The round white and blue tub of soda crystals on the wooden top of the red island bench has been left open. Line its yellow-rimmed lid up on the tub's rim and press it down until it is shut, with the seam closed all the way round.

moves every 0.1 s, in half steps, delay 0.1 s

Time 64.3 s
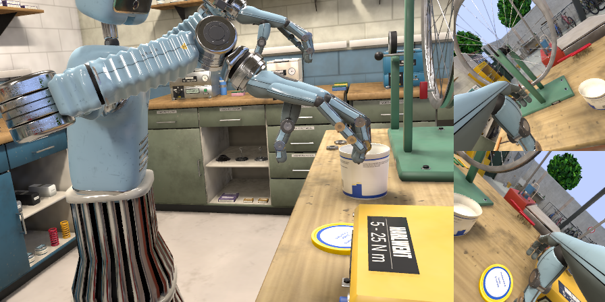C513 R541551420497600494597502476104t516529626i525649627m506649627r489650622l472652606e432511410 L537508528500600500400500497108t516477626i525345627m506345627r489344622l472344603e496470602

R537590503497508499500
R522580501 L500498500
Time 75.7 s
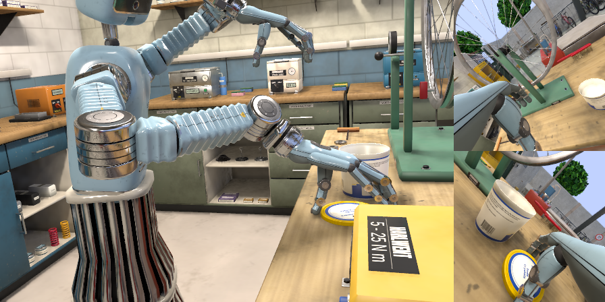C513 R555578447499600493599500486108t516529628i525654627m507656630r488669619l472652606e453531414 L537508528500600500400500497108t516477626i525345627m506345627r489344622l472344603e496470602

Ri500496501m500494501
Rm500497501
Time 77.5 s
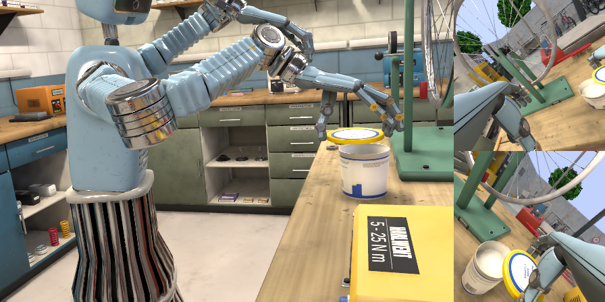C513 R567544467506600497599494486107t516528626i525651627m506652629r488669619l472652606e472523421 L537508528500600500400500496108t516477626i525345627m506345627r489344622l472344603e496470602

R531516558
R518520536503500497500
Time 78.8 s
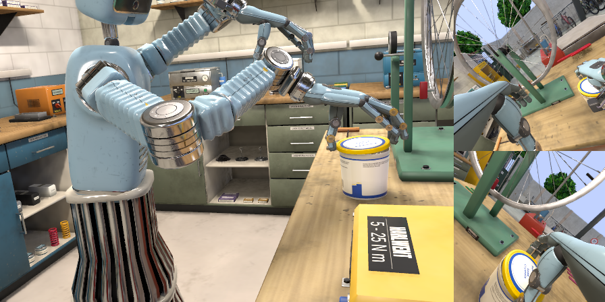C513 R571553474511599499598489485107t516528626i525651627m506652629r488669619l472652606e477532426 L537508528500600500400500497108t516477626i525345627m506345627r489344622l472344603e496470602

R507502506
R507500506497500503500
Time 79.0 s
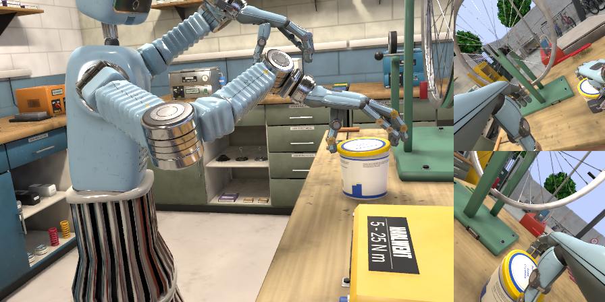C513 R571553474511599500598489485107t516528626i525651627m506652629r488669619l472652606e478532427 L537508528500600500400500497108t516477626i525345627m506345627r489344622l472344603e496470602

R504502505494500507500
R503504503494500507500
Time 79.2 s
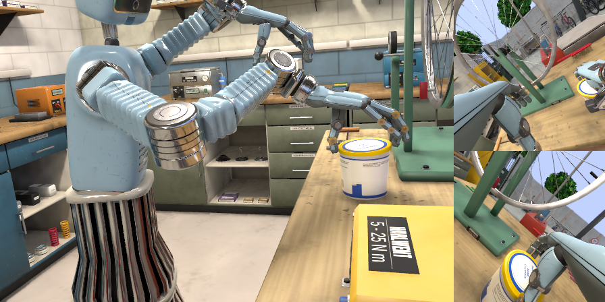C513 R572554475509600498599491486107t516528626i525651627m506651629r488669619l472652606e480532428 L537508528500600500400500497108t516477626i525345627m506345627r489344622l472344603e496470602

R503506503494500507500
R501508502496500506500
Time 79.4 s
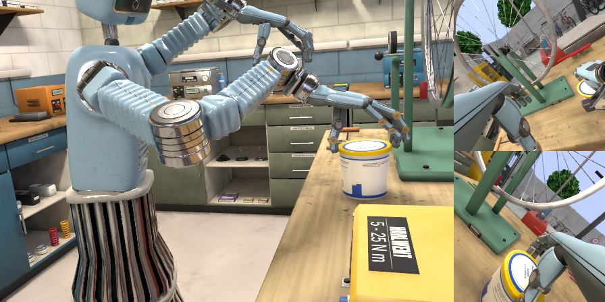C513 R572555475505600495599494486107t516528626i525651627m506651629r488669619l472652606e481531429 L537507528500600500400500497108t516477626i525345627m506345627r489344622l472344603e496470602

R500506500
R498506501498500501500
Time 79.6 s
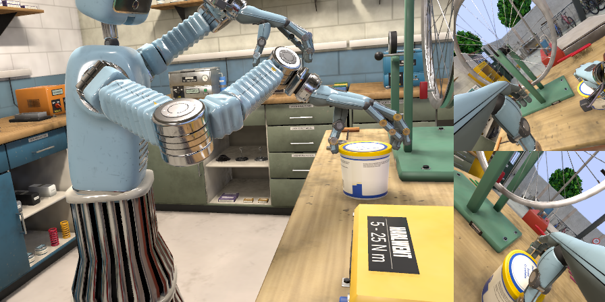C513 R572555475504600495599495486107t516528626i525651627m506651629r488669619l472652606e482531430 L537508528500600500400500497108t516477626i525345627m506345627r489344622l472344603e496470602

hold
hold
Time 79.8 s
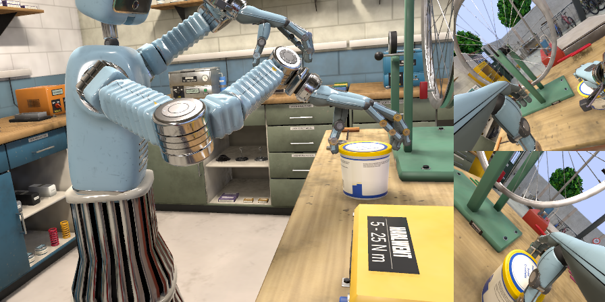C513 R572555475504600494599495486107t516528626i525651627m506651629r488669619l472652606e482531430 L537508528500600500400500497108t516477626i525345627m506345627r489344622l472344603e496470602

Rt500498500i500507498m500507499r500497501
Ri501511495m500511497
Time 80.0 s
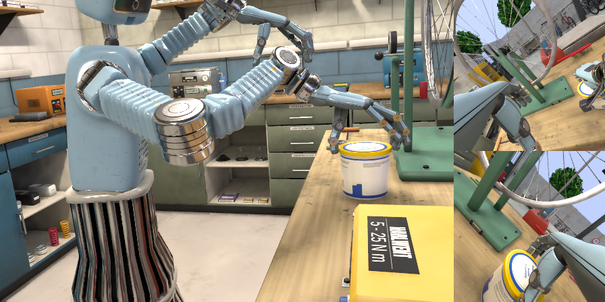C513 R572555475504600494599495486108t516528626i525655627m506655629r488668619l472652606e482531430 L537508528500600500400500497108t516477626i525345627m506345627r489344622l472344603e496470602

R500504500i500511495m499512496r500497501
Rt500498500i501507497m499508498
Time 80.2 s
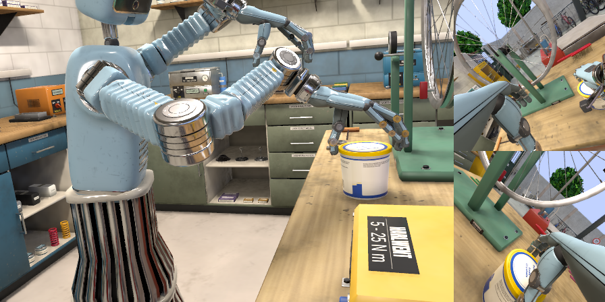C513 R572556475504600494599495486108t516527626i526661623m506661627r488666619l472652606e482532430 L537508528500600500400500497108t516477626i525345627m506345627r489344622l472344603e496470602

Ri500503500m500503501
hold
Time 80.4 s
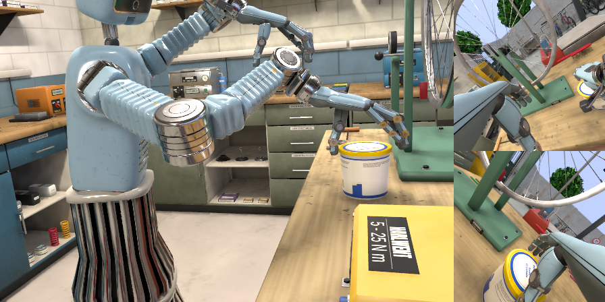C513 R572556475504600494599495486108t516526626i526664623m506665627r488666620l472652606e482532430 L537508528500600500400500497108t516477626i525345627m506345627r489344622l472344603e496470602

Rt499498500m501502501
hold
Rt500498500i500501500m500502499
hold
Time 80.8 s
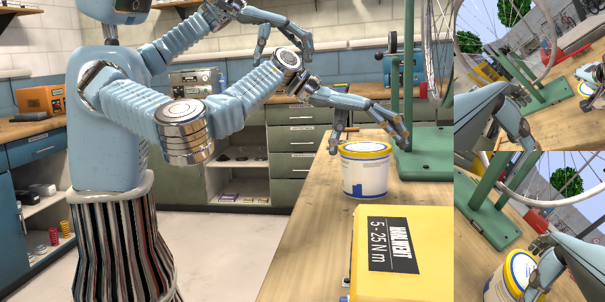C513 R572556475504600494599495486108t515524626i526664623m506667627r488666620l472652606e482532430 L537508528500600500400500497108t516477626i525345627m506345627r489344622l472344603e496470602

Rt500499500
hold
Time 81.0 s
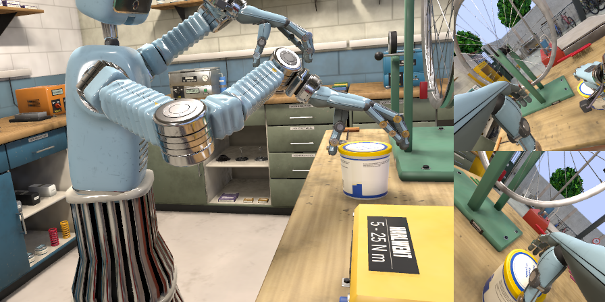C513 R572556475504600494599495486108t516523626i526665623m506667627r488666620l472652606e482532430 L537508528500600500400500497108t516477626i525345627m506345627r489344622l472344603e496470602

Rt499496499
R498490501t499495498
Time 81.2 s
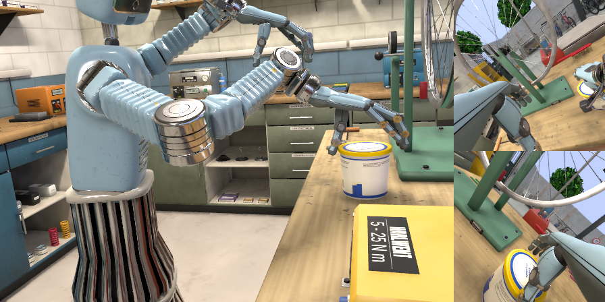C513 R572556475504600494599495486108t515522626i526665623m506667627r488666620l472652606e482532430 L537508528500600500400500497108t516477626i525345627m506345627r489344622l472344603e496470602

R496478500
R496474500t500498499
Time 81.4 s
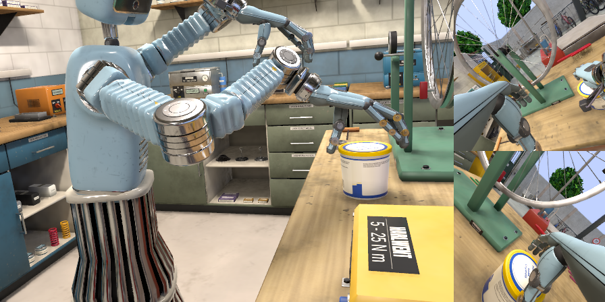C513 R572553475504600494599495486108t515518625i526665623m506667627r488666620l472652606e482531430 L537508528500600500400500497108t516477626i525345627m506345627r489344622l472344603e496470602

R498476501t500498499i499500500
hold
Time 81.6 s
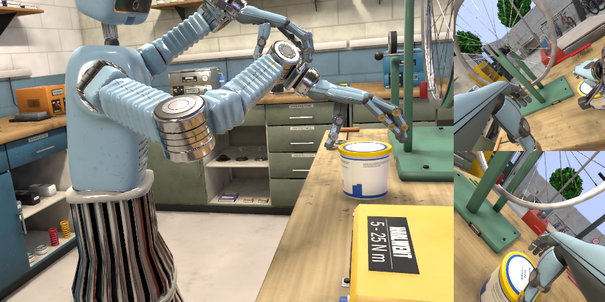C513 R572550475504600494599495486108t515517624i526665623m506667627r488666620l472652606e482529430 L537508528500600500400500497108t516477626i525345627m506345627r489344622l472344603e496470602

hold
R498500501t500499500
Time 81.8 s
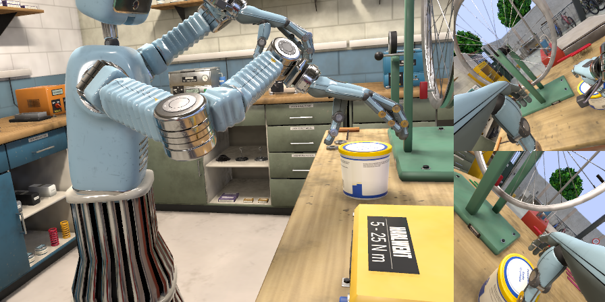C513 R572550475504600494599495486108t515516624i525665623m506667627r488666620l472652606e483529430 L537508528500600500400500497108t516477626i525345627m506345627r489344622l472344603e496470602

Rt500499500
hold
Rt500501500
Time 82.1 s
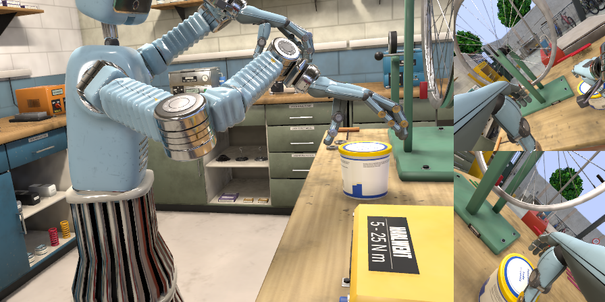C513 R572550475504600494599495486108t515516624i525665623m506667627r488666620l472652606e483529430 L537508528500600500400500497108t516477626i525345627m506345627r489344622l472344603e496470602

R500498500t501525503i500478504m500476500r501478503l500490500
R502496499503500501500t501528504m500476501l500488500
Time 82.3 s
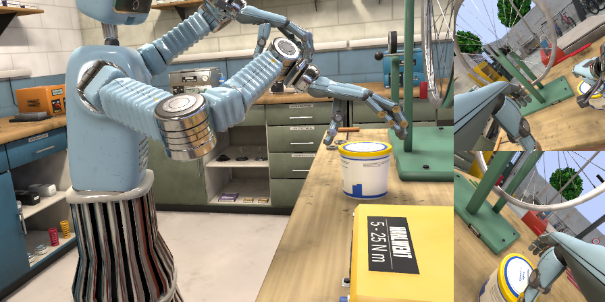C513 R572550475504600494599495486108t515520625i525661625m506662627r488661621l472650607e483529430 L537508528500600500400500497108t516477626i525345627m506345627r489344622l472344603e496470602

R502496499l500490499
R502498499503500503500i500487501m500488500r500488500
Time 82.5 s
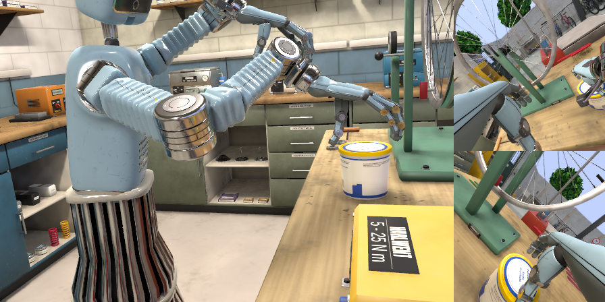C513 R572550475503600495599496486087t516540628i525644627m506644627r489645623l472640607e483529430 L537508528500600500400500497108t516477626i525345627m506345627r489344622l472344603e496470602

Rt501499500i500495501m500497500r500491500l500498499
R500500500503500501500t500504501i499491501m500495500r500492500l500498500
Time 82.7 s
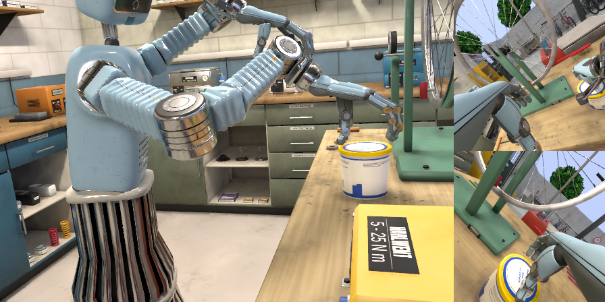C513 R572550475502600496599497486079t516543628i525638628m506639627r489638622l472639606e483529430 L537508528500600500400500497108t516477626i525345627m506345627r489344622l472344603e496470602

R502500499503498501500t500501500i499500500m501500500r500497500
R501502497503498503500t500507500i500496500m500497500
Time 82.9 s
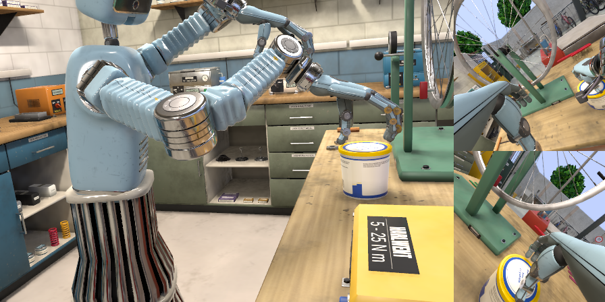C513 R572550475502600497599498486078t516543628i525636628m506639627r489636622l472638606e483529430 L537508528500600500400500497108t516477626i525345627m506345627r489344622l472344603e496470602

R501502497503500503500t500499499i500499499m500496500
R502504499503502501500t500502500i500496500m500497500
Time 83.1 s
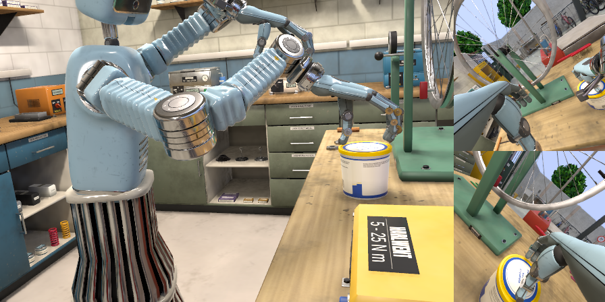C513 R572550475501600499599499487074t516546628i525635628m506638627r489635622l472638606e483529430 L537508528500600500400500497108t516477626i525345627m506345627r489344622l472344603e496470602

R501506502503500501500t500497500i500500499m500498500
R500508500t500498500i500501500
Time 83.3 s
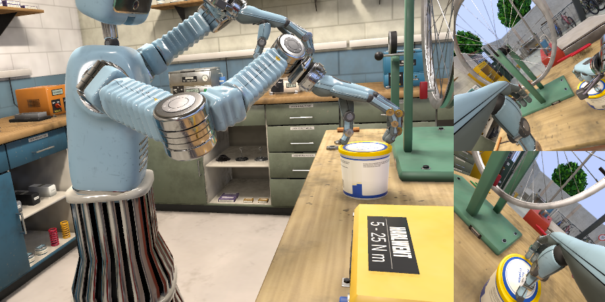C513 R573551475500600500599500486072t516546628i525633628m506635627r489635622l472638606e483529430 L537508528500600500400500497108t516477626i525345627m506345627r489344622l472344603e496470602

R500508500
R498510501
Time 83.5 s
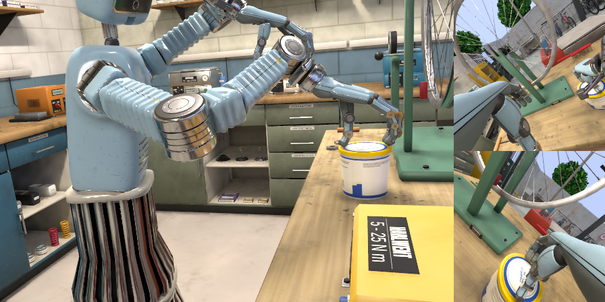C513 R573552475500600500599500486074t516544628i525634627m506635627r489635622l472638606e482530430 L537508528500600500400500497108t516477626i525345627m506345627r489344622l472344603e496470602

R498514501
R498518501
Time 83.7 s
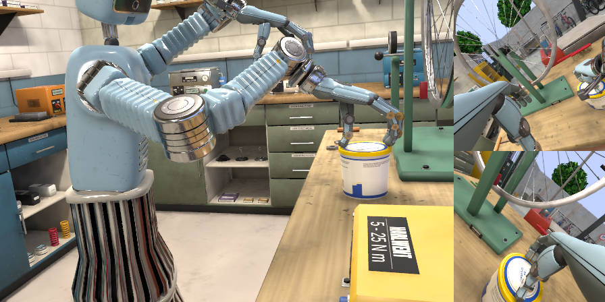C513 R573552475501600500599499486075t516544628i524634627m506635627r489635622l472638606e482530429 L537507528500600500400500497108t516477626i525345627m506345627r489344622l472344603e496470602

R498522501e497502497
R498526501i501500500
